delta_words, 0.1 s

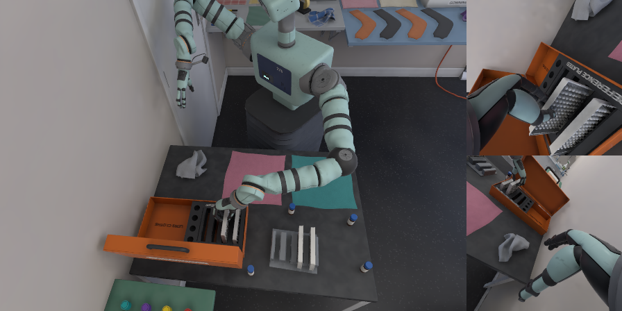R -248 736 848, 0 100 0, -32 0 -95, 81, tips 13 -10 103, 18 89 104, 3 90 105. L -100 891 383, -5 97 -25, 99 2 -13, 9, tips 12 -28 104, 16 -49 106, 3 -50 105. Base. Camera 1010, -6 80 59, 100 8 0

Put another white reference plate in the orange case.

R right 0 tipaway 0t500500500i500500500 L down 5 near 1 tipaway 1 close 9t502479492i500514494m501505498 B500500500
